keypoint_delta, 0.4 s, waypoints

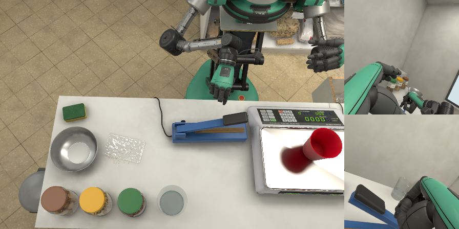R 214 1010 467, 0 87 -49, -31 -47 -83, 0, tips 25 44 80, 17 47 124, 6 43 75, -10 40 66, -22 39 60. L 472 806 562, -92 33 22, 35 40 85, 96, tips 15 12 123, 21 -106 124, 4 -106 125, -13 -107 122, -28 -104 102. Camera 1236, 2 93 38, 100 -2 0

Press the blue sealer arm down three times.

R523491448512507519519509516t500501500i497502500m500500500r500500501l500500500 L500500500
